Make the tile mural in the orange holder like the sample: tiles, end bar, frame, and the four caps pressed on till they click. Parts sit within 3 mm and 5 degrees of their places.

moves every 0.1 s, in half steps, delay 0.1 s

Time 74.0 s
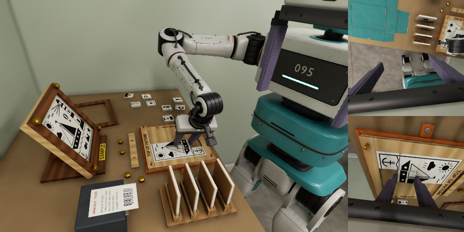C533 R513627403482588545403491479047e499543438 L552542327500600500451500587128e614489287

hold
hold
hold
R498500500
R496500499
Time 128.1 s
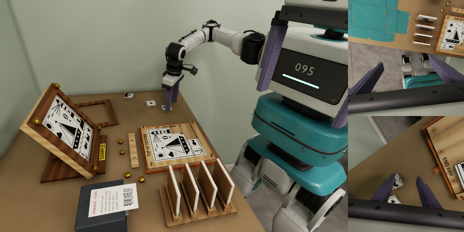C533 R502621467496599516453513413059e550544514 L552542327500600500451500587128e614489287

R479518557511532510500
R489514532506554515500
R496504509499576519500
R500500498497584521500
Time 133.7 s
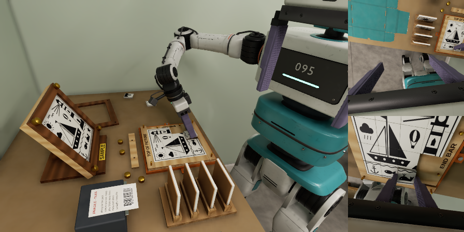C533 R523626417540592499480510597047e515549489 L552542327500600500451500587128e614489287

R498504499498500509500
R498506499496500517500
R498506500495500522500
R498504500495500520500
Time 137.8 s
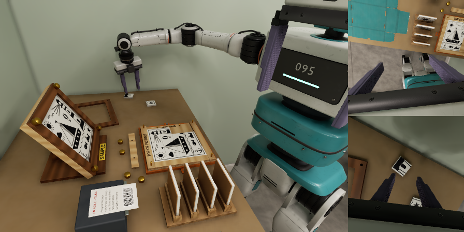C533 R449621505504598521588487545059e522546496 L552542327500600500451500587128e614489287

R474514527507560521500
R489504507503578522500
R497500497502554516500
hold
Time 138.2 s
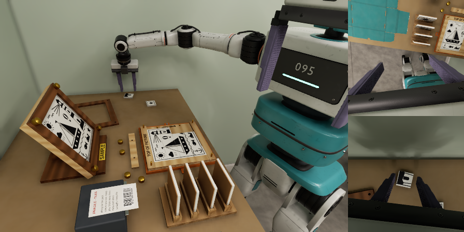C533 R445624510501597524600499501059e519548493 L552542327500600500451500587128e614489287

hold
hold
R500516500500500500500
R500532500
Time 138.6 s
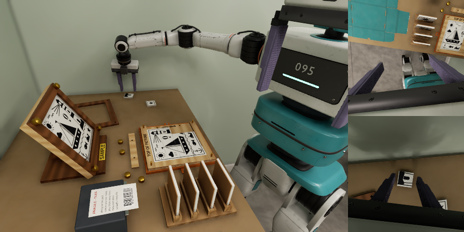C533 R445624510500597524600500498059e519548493 L552542327500600500451500587128e614489287

R500534500
R498526500
R500516500
R500510500
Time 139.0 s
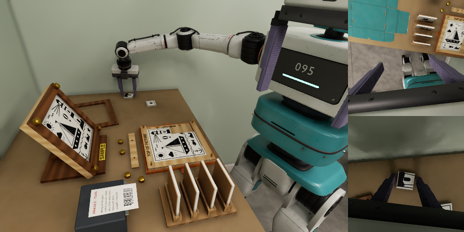C533 R445631510500597524600500498059e518550492 L552542327500600500451500587128e614489287

hold
hold
R500500500500500500460
R500500500500500500460
R500500500500500500460
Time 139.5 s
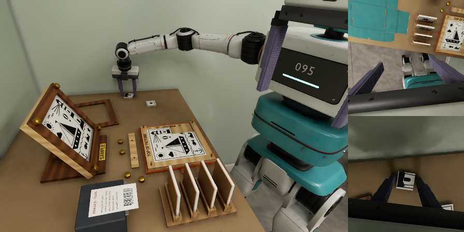C533 R445631510500597524600500498059e518550492 L552542327500600500451500587128e614489287

hold
R500500500500500500490
R500500500500500500490
R500496500500500500490
R500484500
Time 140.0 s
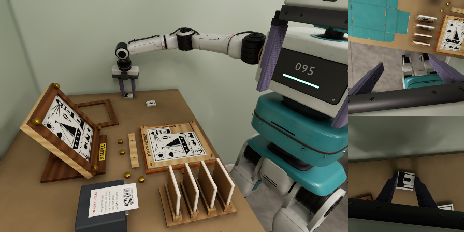C533 R445631510500597524600500498047e518550492 L552542327500600500451500587128e614489287

R503470497498498499500
R519458477493488498500
R535452452490476494500
R547452434488470495500
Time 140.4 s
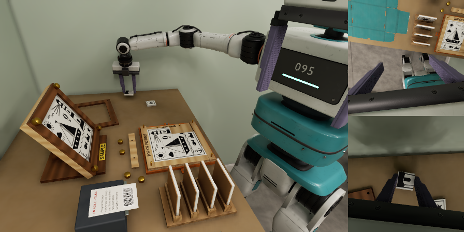C533 R447624506500598521600499505047e521548495 L552542327500600500451500587128e614489287

R555462424486468495500
R560478419484470496500
R563494416484470494500
R567500413486468495500
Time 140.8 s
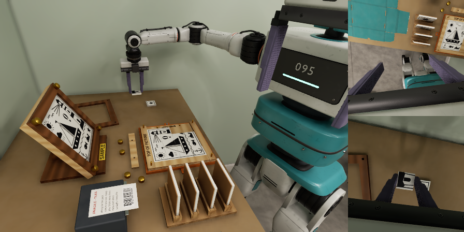C533 R459617490498599512596498528047e531546504 L552542327500600500451500587128e614489287

R566502411487468497500
R564502412485470498500
R564502412485470498500e524502514
R565500413485468500500e521506511 Le500502502
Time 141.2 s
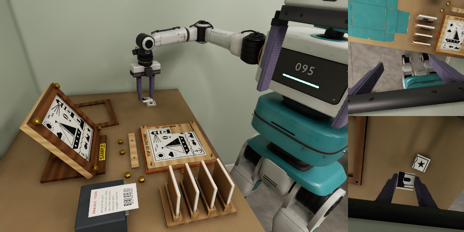C533 R473617471498600502587501550047e538545508 L552542327500600500451500587128e614489287

R565500413485468500500e519504510
R562500412486468501500e514500507
R565502413486468501500e509500504
R563500414486470503500e507500502
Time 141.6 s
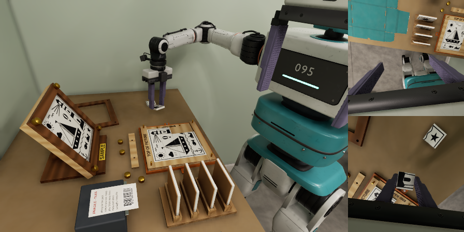C533 R486618455497600493574507567047e543545511 L552542327500600500451500587128e614489287

R563500414486470503500e500500500
R563502414487470505500e495500497
R561504416487468505500e491500496
R553512431487468505500e491500496
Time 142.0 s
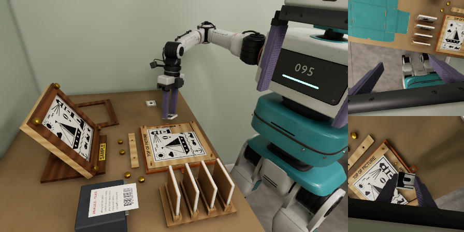C533 R500618436496599483557516581047e543545511 L552542327500600500451500587128e614489287

R539520449487466507500e495500497
R520514472493444514500e500500500
R506504490499420521500e500500500
R500500498504410524500e500500500
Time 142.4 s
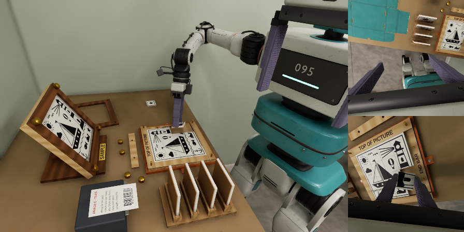C533 R508621424496597474518526595047e541545510 L552542327500600500451500587128e614489287

R499500502504408524500
R500500502504406524500
R500500500504406526500
R500500500504406526500
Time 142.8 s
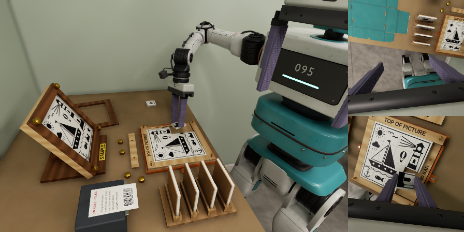C533 R508621424496597474449520583047e541545510 L552542327500600500451500587128e614489287

R500500500504408524500
R498500500504408524500
R498500500504406526500
R500500500504406526500
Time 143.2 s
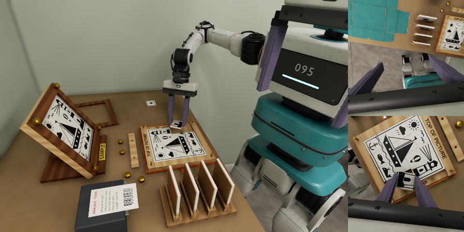C533 R508621424496597474408507538047e541545510 L552542327500600500451500587128e614489287

R500500500504414524500e502506501 Le500498500
R500500500501446514500
hold
hold
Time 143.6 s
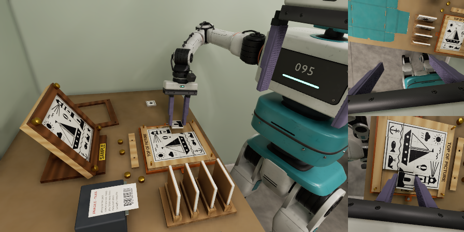C533 R508621424496597474403491479047e541546510 L552542327500600500451500587128e614489287

R500500500500500500500
hold
R500502500500500500504
R500514500
R502528501
R500530502500500502500
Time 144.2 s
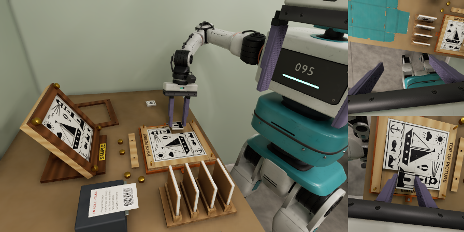C533 R508623424496597474403491479047e541546510 L552542327500600500451500587128e614489287

R500522500
R501512496
R501508496
hold
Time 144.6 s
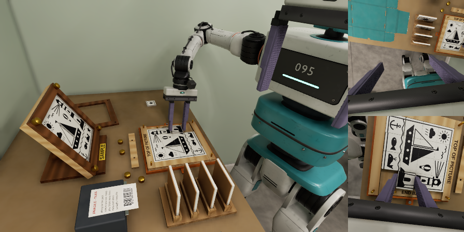C533 R508627424495597475403490479047e540546509 L552542327500600500451500587128e614489287

R501500498500500500510
R500500498500500500506
R500500500
hold
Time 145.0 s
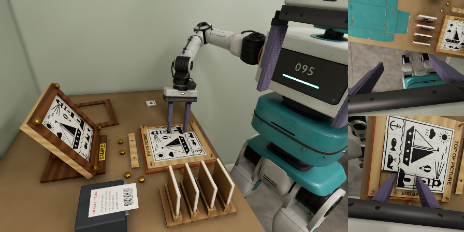C533 R508628424495597475403490479057e539546509 L552542327500600500451500587128e614489287

hold
hold
R500500498
R495500497
R491500496
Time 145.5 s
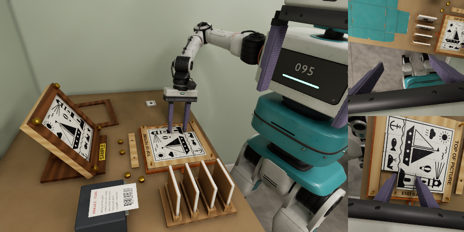C533 R509628424495597475403490479053e539546509 L552542327500600500451500587128e614489287

R493500498
hold
hold
R500482502
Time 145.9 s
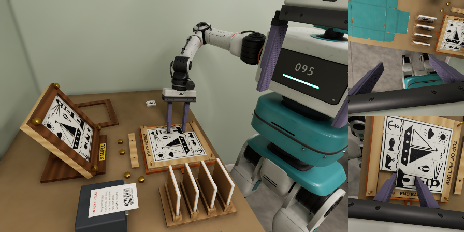C533 R507628423496597475403490479053e538546508 L552542327500600500451500587128e614489287

R500468508501502498506
R488466534504512493500
R474472560509522485500
R464482579512526482500
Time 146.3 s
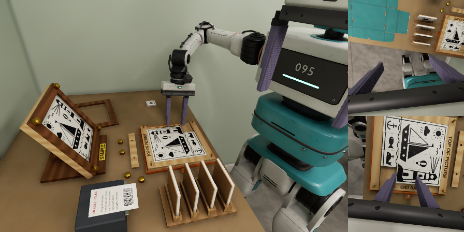C533 R506622428498597477401494485054e541545510 L552542327500600500451500587128e614489287

R461494588513528484500
R460500595513530484500
R458500595515528486500
R456500594515528486500e495506497 Le500500498
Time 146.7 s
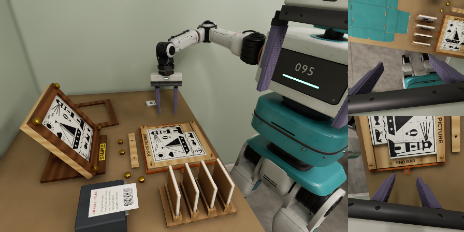C533 R497620448506599485400507507059e545545511 L552542327500600500451500587128e614489287

R456500594515528488500
R456502594517528487500
R458502593517528487500
R458502593518528489500
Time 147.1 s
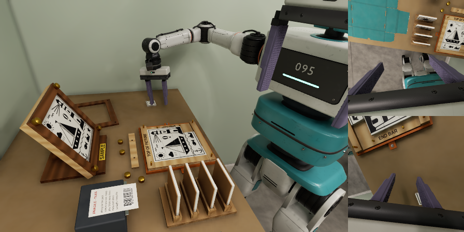C533 R487620469515599494406516529059e542545511 L552542327500600500451500587128e614489287

R459508591520528491500
R466516577520528491500
R475522558521532493500
R486516533522556498500
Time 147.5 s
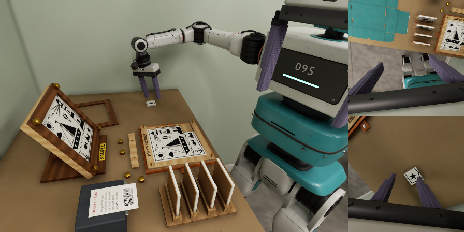C533 R479622486523597503416518551059e536546507 L552542327500600500451500587128e614489287

R494506510524580504500
R498500500524590506500
R500500498522586507500
R500500500514556505500
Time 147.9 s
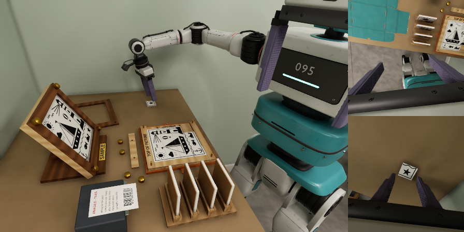C533 R478624489524597506459504591059e533546505 L552542327500600500451500587128e614489287

R500500500
hold
hold
R500516498
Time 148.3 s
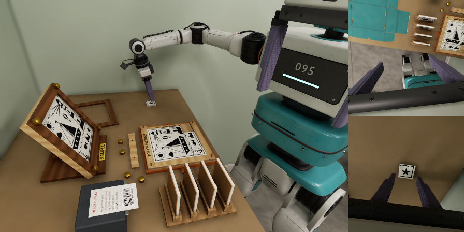C533 R478624489523597506475500597059e534546506 L552542327500600500451500587128e614489287

R500530498
R500532500
R498526500
R500518500
